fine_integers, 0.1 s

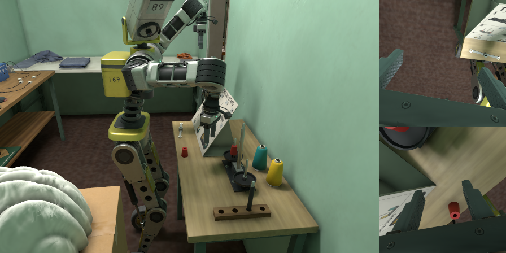R 337 -128 134, 0 0 -100, -49 -87 0, 56. L 313 463 436, 0 0 -100, 0 -100 0, 110. Base. Camera 218 -1150 689, 2 90 -44, 100 -2 2
33672,-12751,13359,30373,-8007,27,5562,31339,46309,43590,-31414,-9,-3,11000,0,0,0

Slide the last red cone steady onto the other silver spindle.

29585,-10709,10709,30716,-6599,36,5562,31348,46288,43590,-31408,-11,-1,11000,-1,0,1
